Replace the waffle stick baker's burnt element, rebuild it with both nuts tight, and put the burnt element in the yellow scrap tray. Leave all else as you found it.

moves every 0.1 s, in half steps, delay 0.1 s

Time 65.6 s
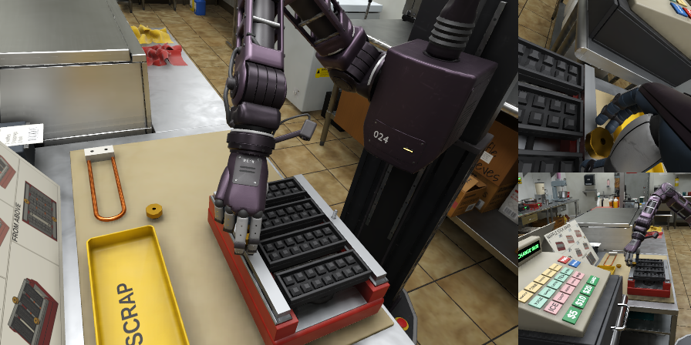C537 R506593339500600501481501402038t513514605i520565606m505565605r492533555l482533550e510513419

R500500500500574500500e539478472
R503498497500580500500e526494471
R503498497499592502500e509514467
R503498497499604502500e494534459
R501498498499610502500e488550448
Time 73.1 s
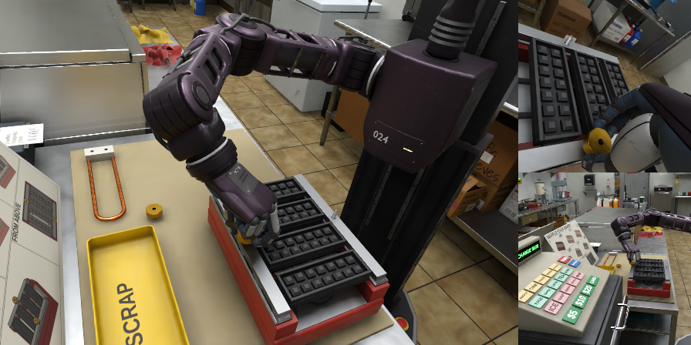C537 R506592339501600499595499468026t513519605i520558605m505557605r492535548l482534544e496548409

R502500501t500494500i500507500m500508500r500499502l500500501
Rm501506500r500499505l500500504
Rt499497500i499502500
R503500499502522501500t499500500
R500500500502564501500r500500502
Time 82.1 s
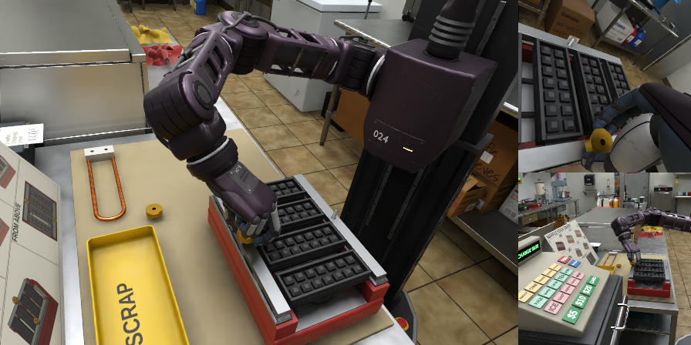C537 R506592339500600500595500470025t515520604i520557605m506558605r492534549l482534543e496548408

Rt498493500i500508500r500499502l500499503
Rt499496500i500505500r500500505
R504498500500504500500m500501500l500499505
R504498500500538500500r500500503
R502498501500580500500r500500502l501500503
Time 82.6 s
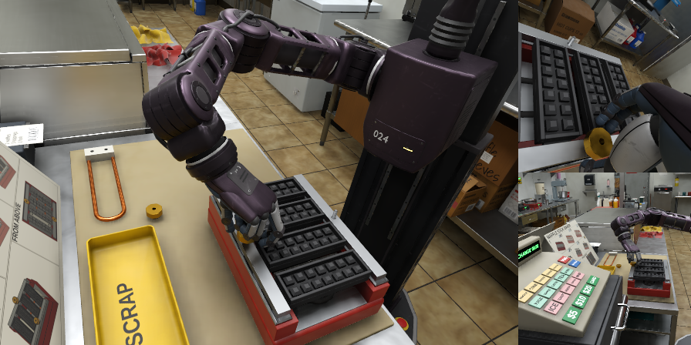C537 R506592339500600500592500462039t513514604i520565605m506565605r492534553l482533548e496546410

R501498503500606500500r500500502
R504498501500612500500
R507498498500612500500l500500501e520408548
R508498497498610499500
R504498500497594501500
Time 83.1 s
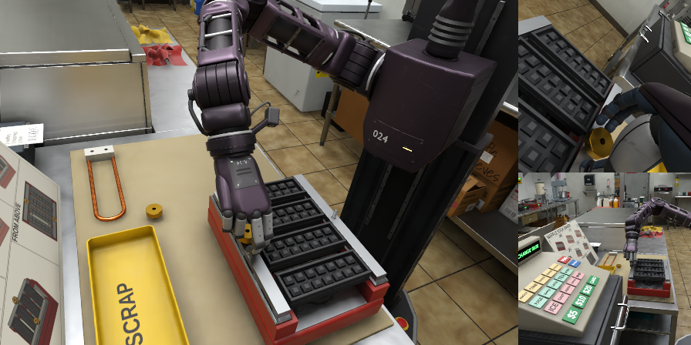C537 R507592339500600501524501403039t513514604i520565605m506565605r492534555l482533550e497528423

R504498501497576501500
R501498503500564500500e578426470
R501498503500564500500e554458476
R500498500500570500500e538478478
R501498498499576502500e532486474
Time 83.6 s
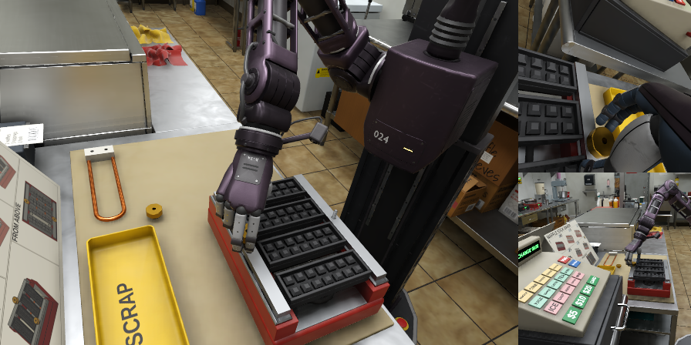C537 R506592339500600501464501407039t513514604i520565605m506565605r492534555l482533550e514511417

R501498496499584502500e516504470
R503498497500596500500e500522461
R501500496500608500500e491542451
R503500499500612500500e500546440
R502502501500612500500t500510500i500495500m500495500
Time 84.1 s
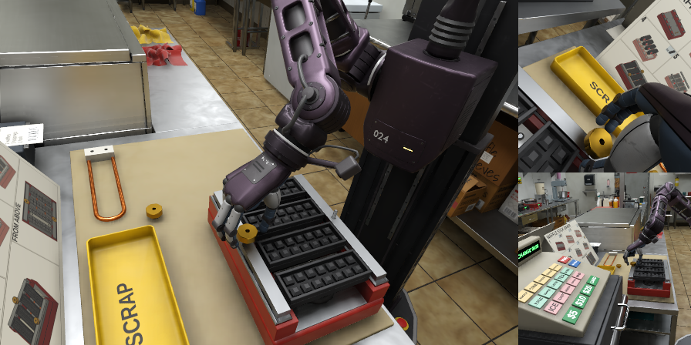C537 R506592339500600500406500465039t513514604i520565605m506565605r492534555l482533550e515517407

R504500501502612501500e548526426
R506500500502598501500t500504500i500495500m500495500e561516431
R506500500500570500500t500498500i500495500m500495500e558506450
R503500499500522500500i500495500m500495500
R502498501501456498500t501509498i499497499m500496498e477490527
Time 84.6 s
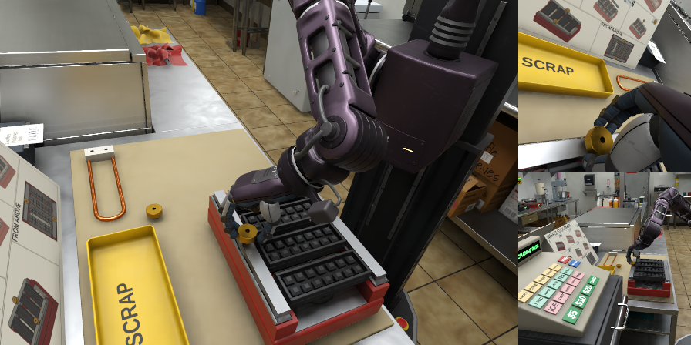C537 R506592339500600500405500532027t513519604i520558605m506559606r492534555l482533550e525520394

R502498501501410498500t503532488i498487495m499486493r500500498l500500498
R504500501498390499500t506547473i497477490m499478488e421494577
R504498500500386500500t507547469i497475489m499476487r500500497l501500498e406520584
R503498499498388499500t507545470i496474489l501500498
R503498499498388499500t508542475i495477491m497477489r500500498
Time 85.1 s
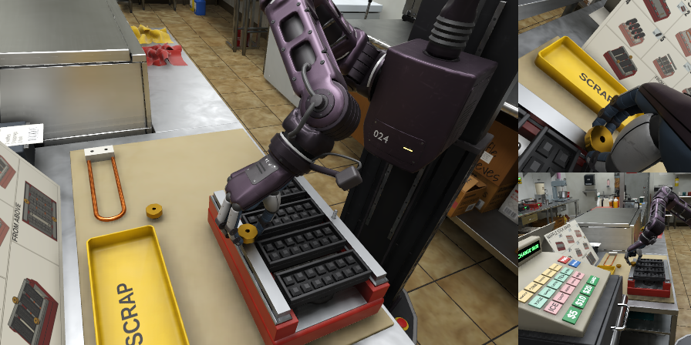C537 R506592339500600501416501446019t511524604i522556604m505556604r492534553l483533548e507521412

R503498499500388500500t507537480i496481493m500482492r500500498l500500498
R503498499500392500500t506531486i497484495m501486494r500500498l500500498e446540561
R503498499500396500500t503523491i502488496m501490496r500500498
R505498498498400499500t501517495i499492498m500493498r500500498l500500498
R505498498498400499500t501512497i499494499m500495499r500500498
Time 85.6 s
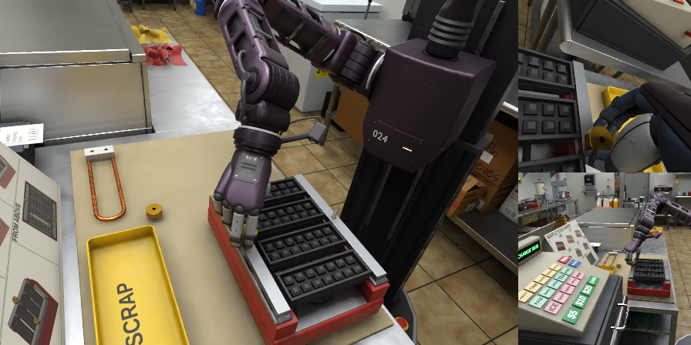C537 R506592339500600501493501400021t513523604i520557605m505556605r492534550l482533545e494533426

R504498500500400500500t501510497i499496499m500497499r500501498l500501498
R504500500500396500500i499495499
R504500500500390500500t501514496i499494498m500495498
R504500500501386498500t501520493i499490497m500492497r499501499l500501499
R506500500503386499500t501523493i499488497m500491497e534522412
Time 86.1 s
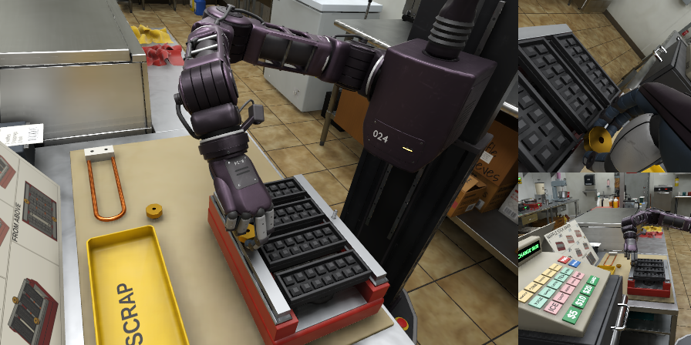C537 R506592339499600500574500433022t514522604i520557605m505556605r492535548l482534543e491552418

R506500500503414499500t500509498i499495499m500496499r500501500e541480428
R508498501502446501500t500499500i500501500m500501500r501499501l500499501e537458450
R506498502502476501500t500497500i500504500m500504500e523468474
Rt500496500i500506500m500506500
Rt499494500i500507500m500508500r500500502l500500501
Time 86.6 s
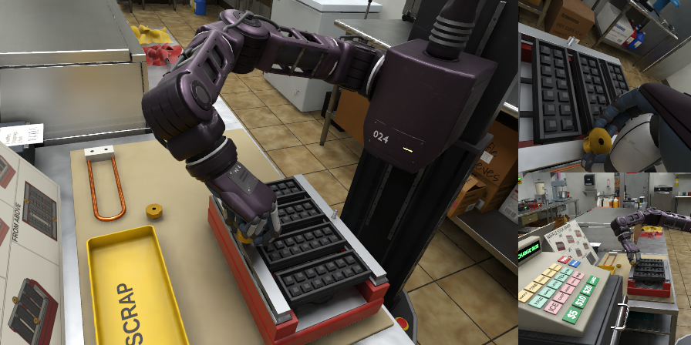C537 R506592339500600500595500470028t514519604i520560605m505559605r492534548l482534544e497547407

Ri500504500r500498502l500500501
Ri500502500r499500505l501499504
R502498501499518502500t499499500r499500503l500499503
R502498501499558502500r500500502
R501498503499596502500r500500502l500500501
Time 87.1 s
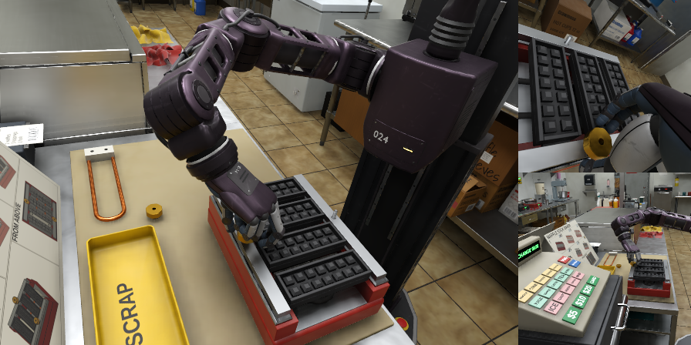C537 R506592339499600500589501455038t513514604i520564605m505565605r492534553l482533547e495545412

R503498503500612500500l501500501
R504498501498616499500r500500502l501500503
R507498498498616499500l500500501e540390530
R507498498498608499500r500500501l500500502
R504498500500586500500
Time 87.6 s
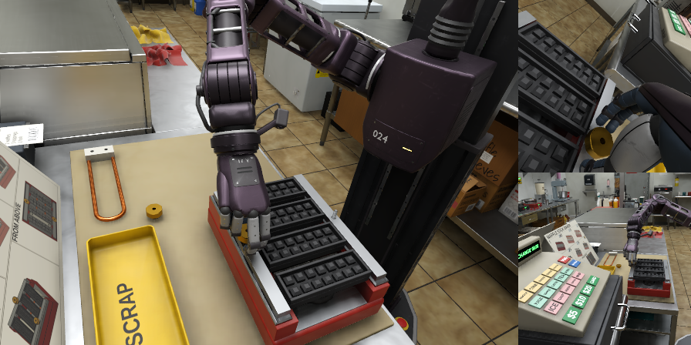C537 R507592339500600501514501401038t513514604i520564605m505565605r492533555l482533549e500523423

R499498502500570500500e585416469
R499498502500562500500e559452476
R499500502500566500500e544470476
R503500499499578502500e535482471
R503498497499588502500t500505500i500496500m501496500e523498468
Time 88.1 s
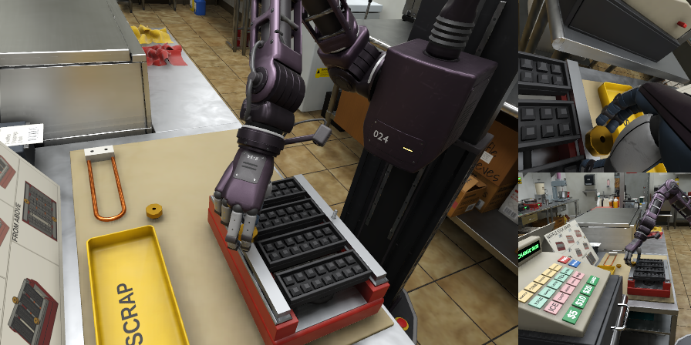C537 R506592340501600501461501408038t513514604i520564605m505565605r492533555l482533550e513511417

R502498494499600502500m501490500e506520462
R501500498500608500500t500505500i500496500e495538451
R503500499500586500500t500504500i500496500m500496500e493538457
R504500501500554500500t500504500i500496500m500501500e489534472
R504500501502492501500t500499500i500496500e460534510
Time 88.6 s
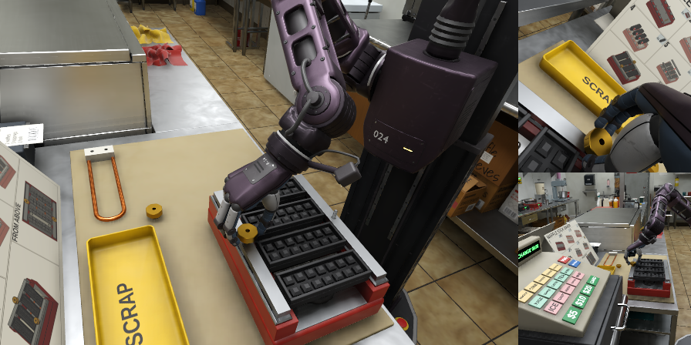C537 R506592339500600500408500462027t513519604i520559605m506558605r492533555l482533550e515516408

R504500501502438501500t502516496i499493499m499490497r500500499l500500499e439530547
R501500503500406500500t503530488i498486496m499483494r500500497l500500498
R504498501498398499500t503532486i498485494m499483493l501500498
R504498501500398500500t502532485i498484494m499483493l501500498e448534563
R502498501500398500500t502534484i498482494m499480492r500500498l501500498
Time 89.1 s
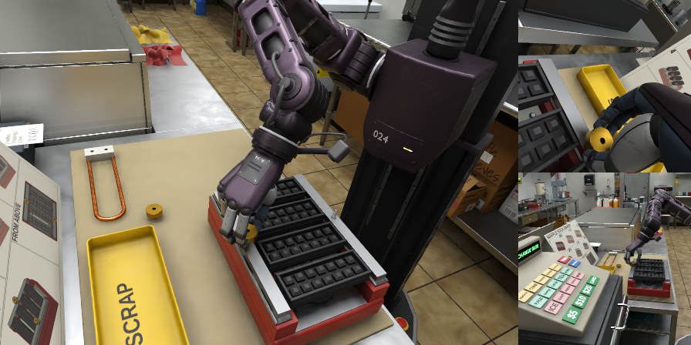C537 R506592339500600501452501412020t515524604i520556605m504557605r492533553l483533548e500525421

R502498501500398500500m500480491r500500498
R500498500499400497500t500531486i498483495m502481492r500500498l500500498e449588527
R500498500499400497500t497527489i498487496m502484494r500500498l500500498
R502498501499400497500t496519493i498491497m500489495
R502498501498422499500t498509498i499496499m499495498l501500500
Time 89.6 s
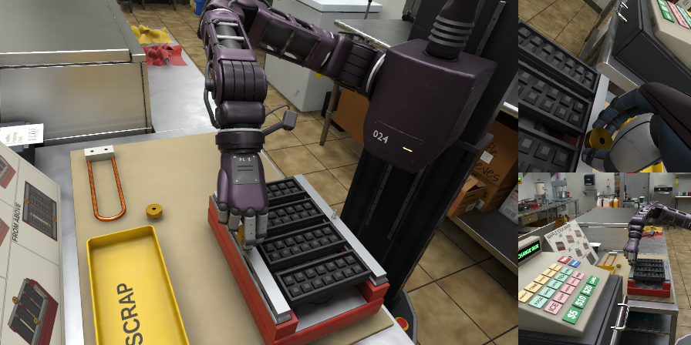C537 R506592339499600501528501404020t516523604i520555605m505556606r492533550l482533546e491540427

R503498499498454499500t501500500i500501500m499500500r500500501l500500501
R503498499500480500500t501498500i500502500m499502500
Rt500496500i500504500m499504500l500500501
Rt498491500i500509500m500509500r500500502l500500501
Rt496491500m501507500l500500501
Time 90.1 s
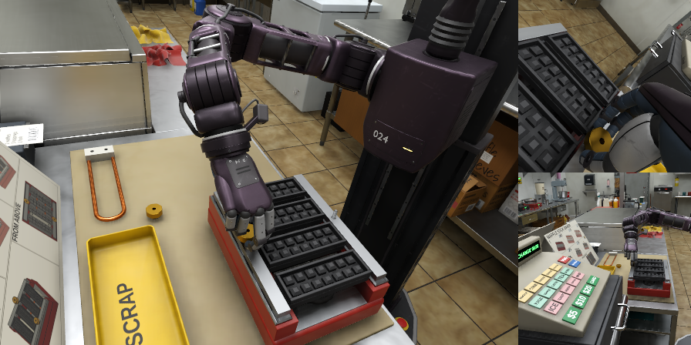C537 R506592339500600500555500416027t517520604i520559605m503559605r492533551l482533546e489549423

Rt497495500i500504500m502504500l500500501
Rr500500502l500500501
R502500501500512500500t499501500l500500501
R502500501500546500500l500500501e503464520
R502500501500578500500r500500501l500500501
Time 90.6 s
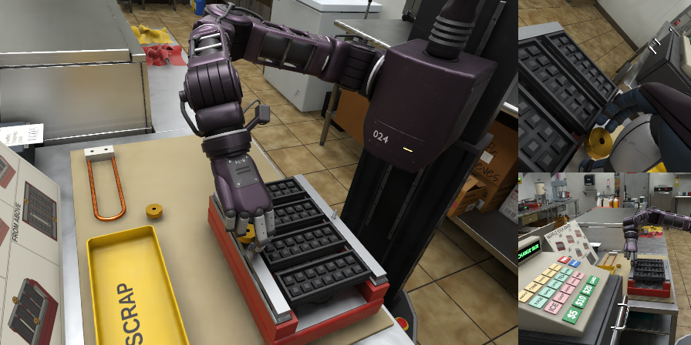C537 R506592339500600500544501410039t513514604i520565605m505565606r492533554l482533548e490546425

R504498500500592500500l500500501
R506498500500594500500r500501502l500500502
R504498500500594500500
R503498499500594500500t499505500i500495500m500494500
R503498499500594500500e545452455
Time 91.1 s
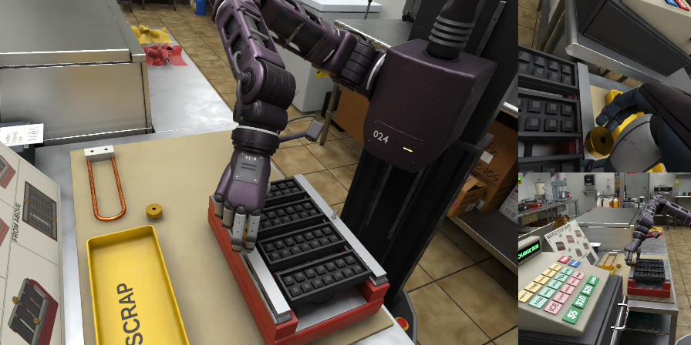C537 R506592339500600501465501406037t513515604i520564605m505564606r492534556l482533550e497528424

R503498497499584502500i500495500m500494500
R503498499499562502500t500504500i500495500m500494500
R503500499500524500500t500504500i500495500
R502500501500466500500t500504500m500499500
R502500501500422500500t501503500i500499500m500497499e464524544
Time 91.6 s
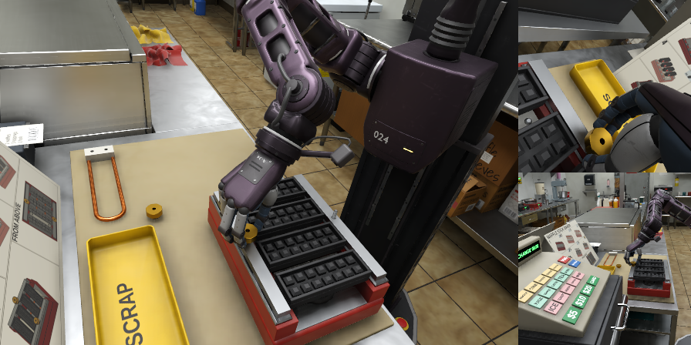C537 R506592339500600500432500427025t512519605i520557606m505557606r492534556l482533550e503524417

R504500501500402500500t501510498i499496499m500494498r499500498l501500498
R504500501500400500500t501516495i499491497m500490496
R504500500500402500500t501518495i498489497m500490496r500500497e453582527
R504498500498402499500t502518494i499488496m500488495l501500498
R504498501498400499500i498489497m500489496r500500498
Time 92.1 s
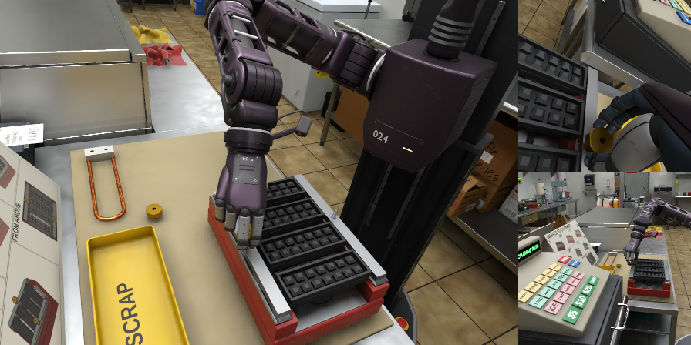C537 R506592339500600501515501401022t512522604i520556605m505556605r492534553l483533548e491540427

R504498501500400500500t503519494i499489497r500500498l500500498
R504498501500400500500r500500498l500500498e504554452
R504498501500402500500
R504498501498420499500t502518494i498490497r500500498l500500498e520520443
R504500501498438499500t502516496m499491497r500500498
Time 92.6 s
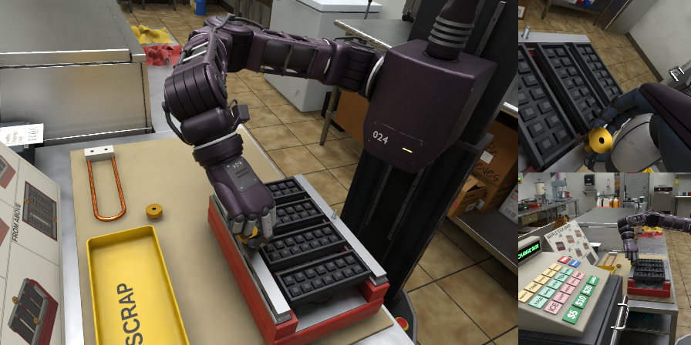C537 R506592339501600500582500443021t512522604i521556605m506556605r492534551l482533545e492553415

R504500501499448502500t502516496i498492498r500500498l500501498e525480456
R504498501501456503500t502515496r500501498e534450457
R502494501501474503500t503515496m500493498e528450472
R502492501t503514496i499493498l500501499
Rt502513497m500494498r499501499
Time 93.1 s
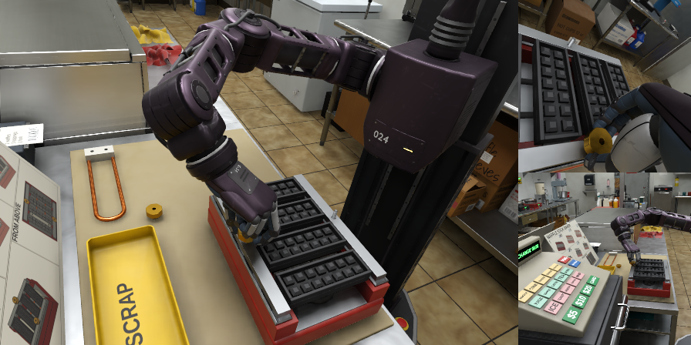C537 R506591339500600500595500470022t512521604i520556605m505555606r492535548l482534543e497546408

R502496501t502512497i499494498
hold
Rt502513497r500501499
R502498501t502515496i499492498m500492497
R502488501t502516496i499491498e505486498
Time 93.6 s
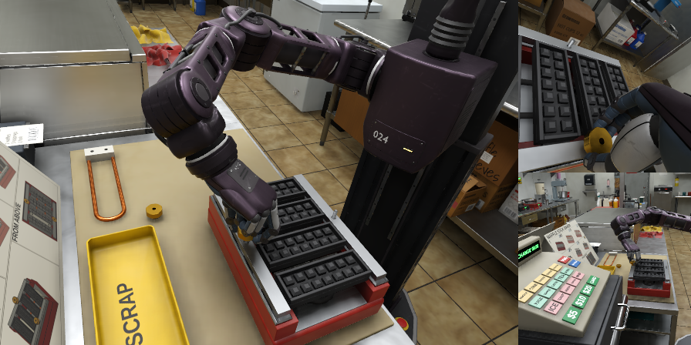C537 R506591339500600500595500470022t512521604i520556605m505555606r491536547l482535543e497545407

R501474503e513466501
R489468517500508500500e503460520
R469474535500522500500t501514496i499492498
R449488555500534500500t501513497m500493498
R435500569500544500500t500512497i499493498m500494498
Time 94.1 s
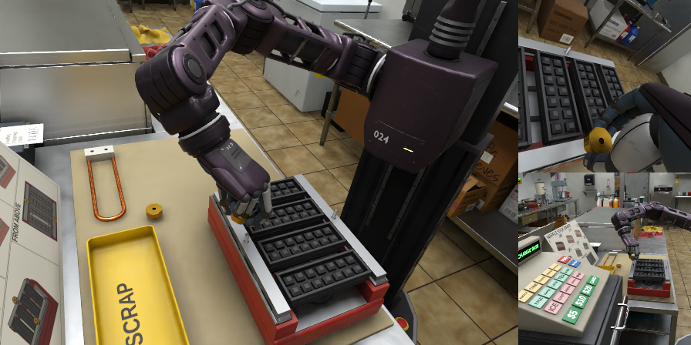C537 R502586344500600500592500461022t513521604i520556605m505555606r492536547l482535543e497539412

R432514577500548500500
R429524580500550500500t500511497i499494498e463524612
R432536577500546500500m500495498e470534604
R436546572500544500500e477542594
R444560562502540501500t502514497i500493499m500494498e486540580
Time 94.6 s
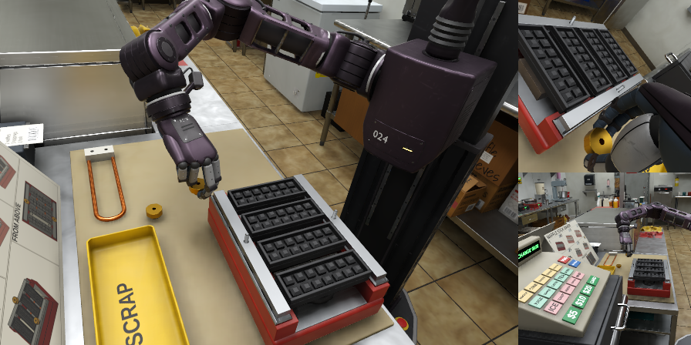C537 R483593365500600500566500425022t512521604i520556605m505555606r492536547l482535543e487544442

R449574555502536501500t502518495i499492498m500492497
R463580539500526500500t502519495i499491498m500491497
R478578524499516502500t502516495m500492497
R491562512t501514496i499492497m500493497
R499542504t501512497i499494498m500494498
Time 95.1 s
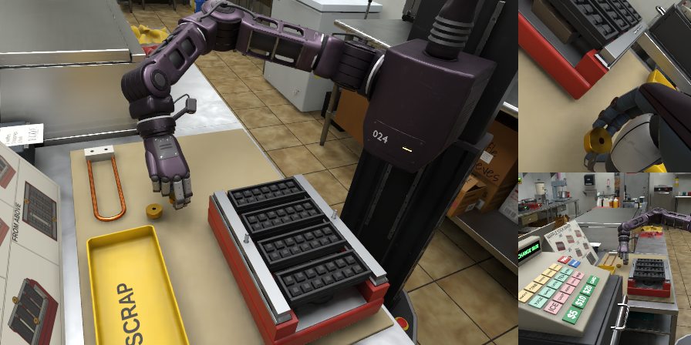C537 R474612374500600500549500413022t512521604i520556605m505555606r492536547l482535543e485554452

R502520501t501505499i499497499m500497499
R504508500500500500500t501500500i500501500m500501500
Rt500498500i500503500m500503500
Rt500496500i500505500m500505500
R502498501t500492500i500509500m500510500r500500501l500499502
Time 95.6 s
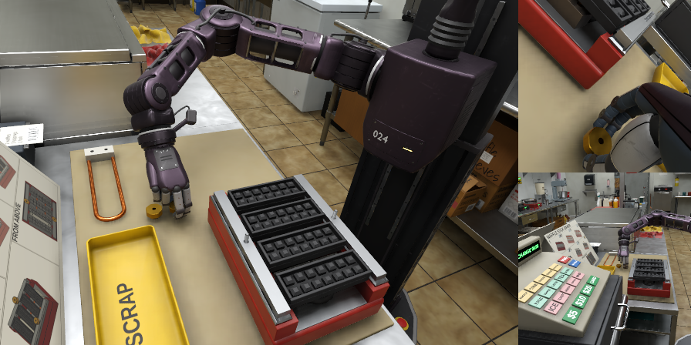C537 R474615374500600500549500413027t512519604i520559605m505558606r492536547l482535543e485555452

Rt500494500i500506500m500507500r500498505l500498505
Rt500497500r500499504l500499504
R503498499
R503486499r500498503l500500501e501482498
R503468499r500498503l500500501e500466500
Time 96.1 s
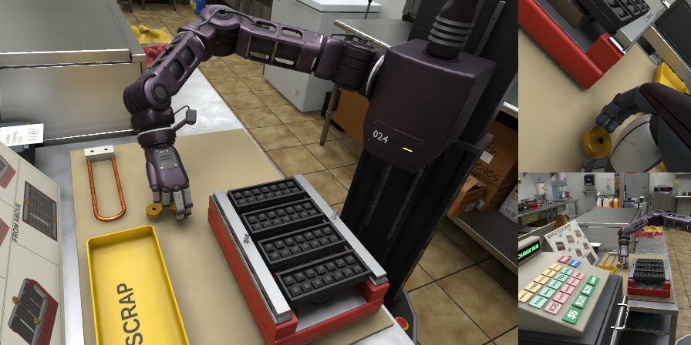C537 R474614374500600500549500413039t512513604i520565605m505565606r492534551l482533547e485554452

R503454499e500454500
R502454501l501500501e500454500
R502464501r500501501l501500501e500462500
Rl500500501
Rr500501501l500500501
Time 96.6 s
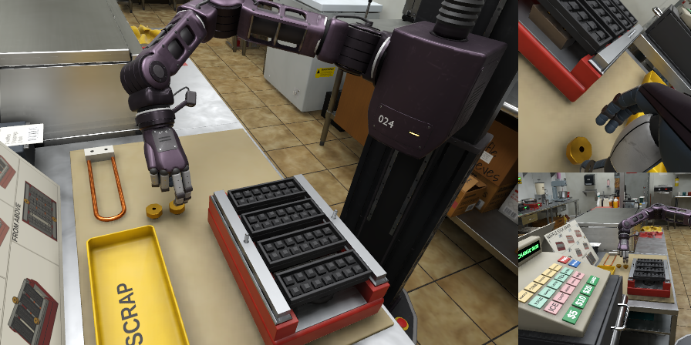C537 R474605374500600500549500413039t512513604i520565605m505565606r492533554l482533548e485544452

Rl500500501
Rr500500501
hold
hold
R511472498500494500500t500505500i500495500m500495499
R526446495500486500500
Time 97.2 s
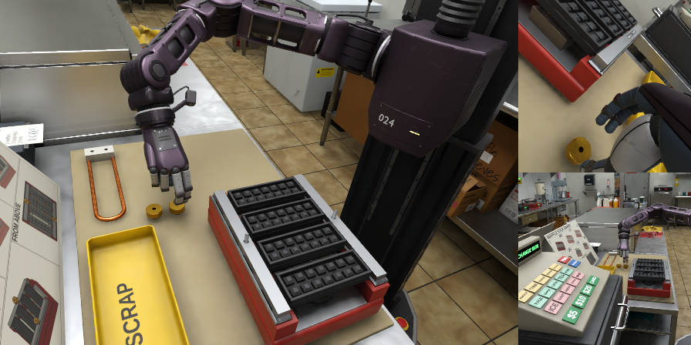C537 R474605374500600500550500413039t512514604i520565605m505565606r492534555l482533549e485545452

R552430488500470500500t500501500i499500500m500499500
R576434480500456500500t501514497i499494499m500494498r500500499
R594446474498444499500t500501500i500499500m501500500r500501500e504474463
R601458472499438497500t501514497i500492499m500493498r500500499e504478450
R604470474499436497500t500495501i500501500m500501501r500500501e505484442
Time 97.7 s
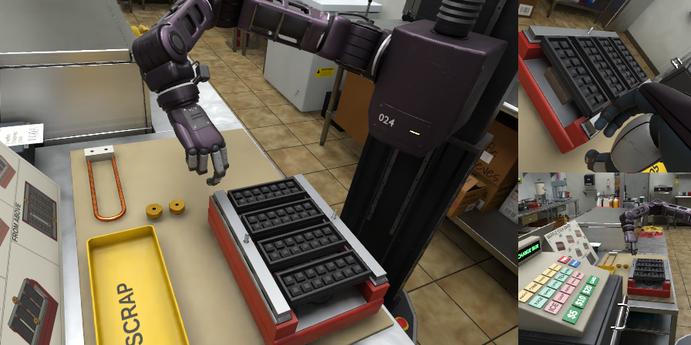C537 R493589369500600499579499439023t513523604i520558605m506559604r492534555l482533549e486538445

R607478473501434498500t500496501e509488433
R605484472501434498500e512492425
R607488473501434498500e516494418
R605494472499436497500e522498416
R607498473499434497500e529500408
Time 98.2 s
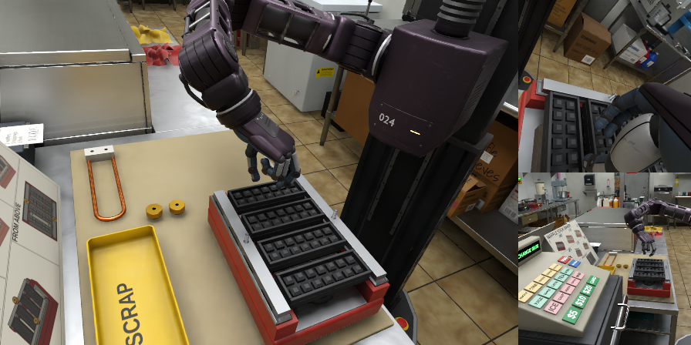C537 R516585362501600500599498487027t512520605i519559605m505559605r492534556l482533549e488536430

R605504472501436498500e537502405
R603510473501438498500e548490405
R583518479501450498500e546490421
R559522486501464498500e537494443
R530516494e520498471
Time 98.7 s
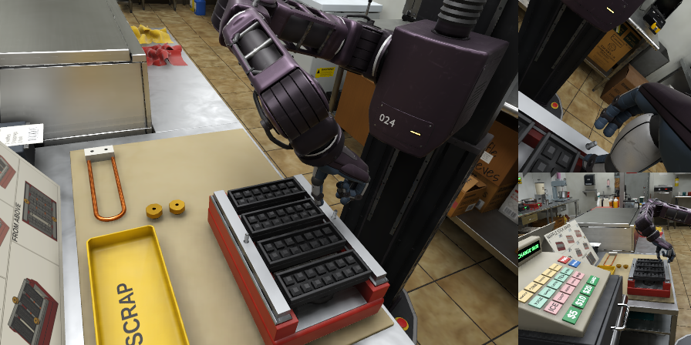C537 R541588355503600502592496539027t512519605i519559605m505559605r492534556l482533549e500534404

R511506498500494500500e507498492
R502500501
hold
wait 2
R502512501
R500526500500502500500
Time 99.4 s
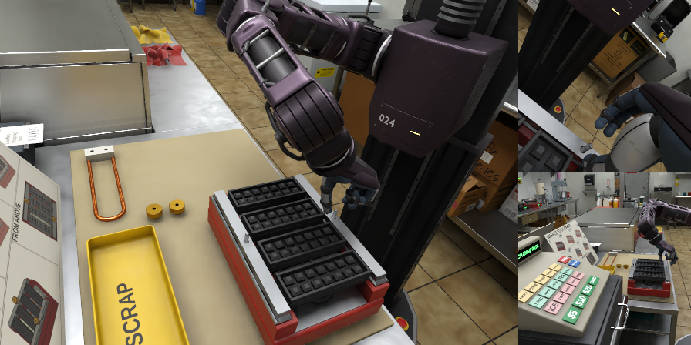C537 R542589355503600502591496542027t512519605i519559605m505559605r492534556l482533549e501535403

R500530500
R502524501
R502518501
R502516501
R502510501
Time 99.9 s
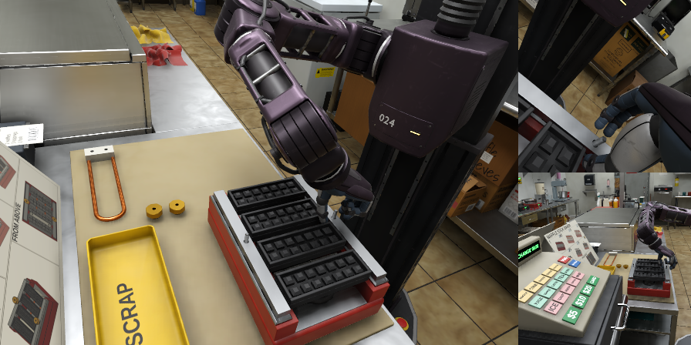C537 R542596355504600502591496541027t512519605i519559605m505559605r492534556l482533549e500538402

hold
hold
Rt500506500i500497500m500495500
hold
Ri500497501m500495500
Rt500505500i500497501m500495500
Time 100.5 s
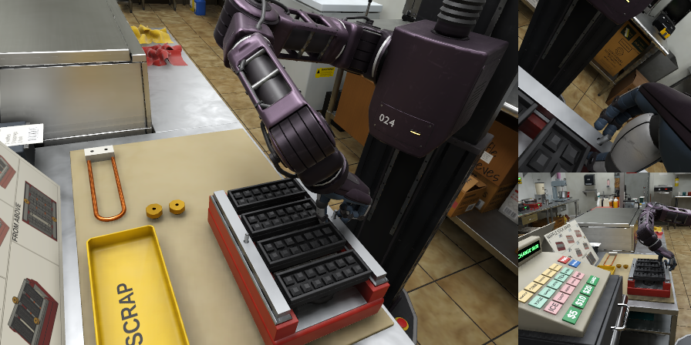C537 R542597355503600502591496541019t513524605i519557605m505555605r492534556l482533549e500539402

Rt500505500i500496500m500495500
Rt500500499i500494500m500499500
Rt500499500i500494500
Rt500504499i500499500m500498499
Rt501512497i500498498m500495498r500500499
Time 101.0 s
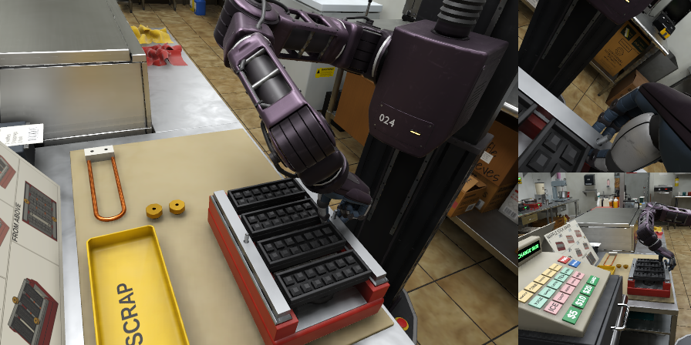C537 R542597355503600502591496541016t512524605i520552606m505553606r492534556l482533549e500539402

Rt502517495i499496497m500493497r500500497l500500498
Rt502517495i499494498m500492497l501500498
R504494501t501515495
R502488501i499493498m499492497r500500498l501501498
R502478501r500500498
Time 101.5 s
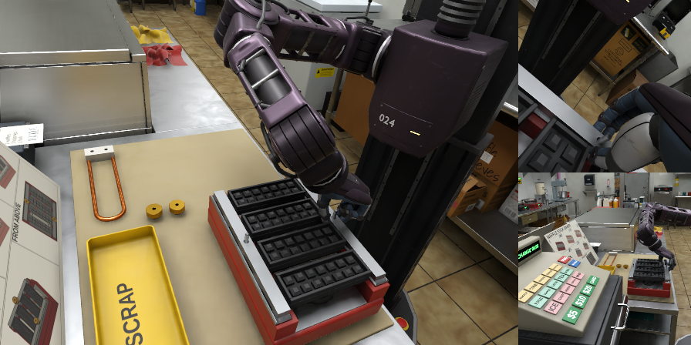C537 R542597355503600502591496541013t513527604i520553605m506553605r492534553l482533548e500539402

R503470499t501514496r500500498l500500498e502480505
R504466500e505476504
R504470500r500500498l500500498
R502480501
R502492501
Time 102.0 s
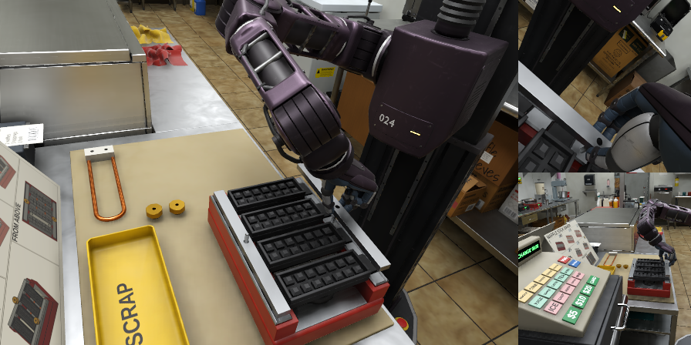C537 R542590355503600501591496541013t513527605i519553605m505553605r492533551l482534545e500535403

R502498501t501515495r500501498l500501498
hold
hold
R490488509500514500500
R474476518497530501500r499501499
R457474528497548501500e464476576
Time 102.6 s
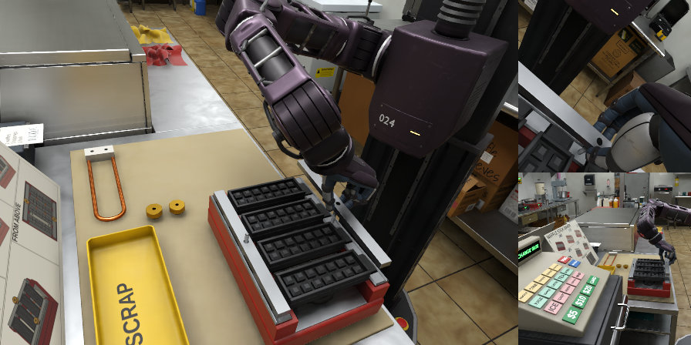C537 R540588356503600501593496535013t513527605i519553605m505553605r492534548l482535543e498533408

R448480536500560500500e461476594
R440488539500568500500e461484605
R439492541500568500500e465498608
R440494539500568500500e471510609
R442496540500568500500e480508606
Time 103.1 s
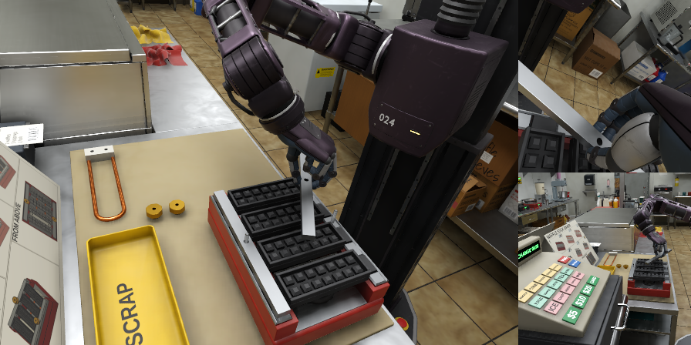C537 R527584364503600499599497488013t513527605i519553605m505553605r491535547l482535543e490530428

R442500540500568500500e491502602
R440500539499568502500e499498596
R441502537501568503500e503506593
R443504538501568503500e505516592
R443506538500568500500
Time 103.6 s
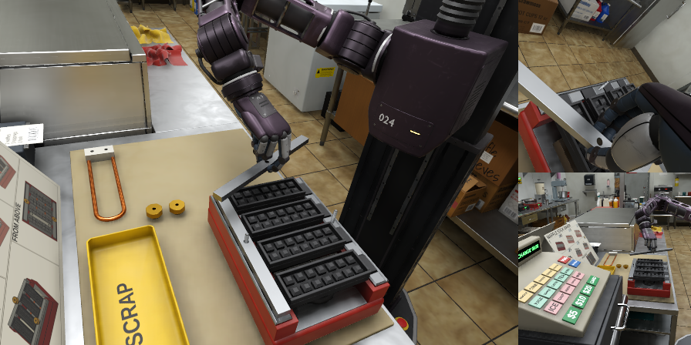C537 R510585375501600497571497429013t513527605i519553605m505553605r491535547l482535543e489532458

R441506537500568500500e511524582
R441508537502568501500e512530573
R441512537501568503500e513534565
R440514539501568503500e515538561
R438514538502570501500e515536555
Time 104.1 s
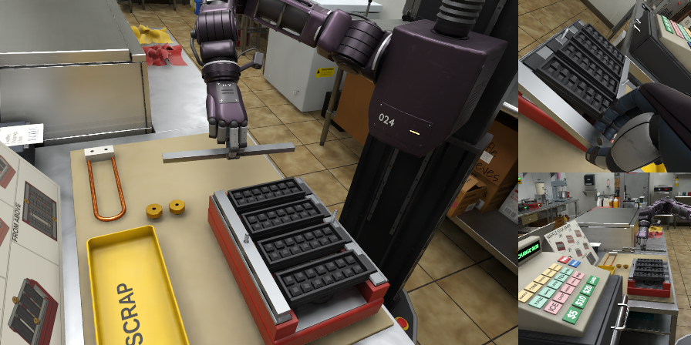C537 R494588385499600497519497402013t513527605i519553605m505553605r491535547l482535543e492540476

R440516539502570501500
R439518536502570501500
R439522536501570503500
R441526537502568501500
R440532539502568501500
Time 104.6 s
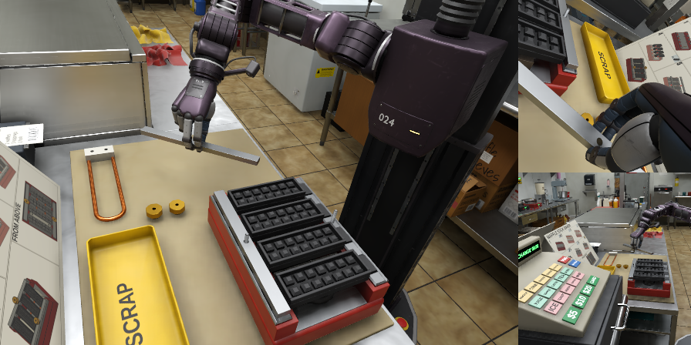C537 R480592394498600498465498406013t513527605i519553605m505553605r491535547l482535543e495545484

R439538536502568501500
R438550538502570501500
R441560535502568501500
R454572530502554501500
R469574520502536501500
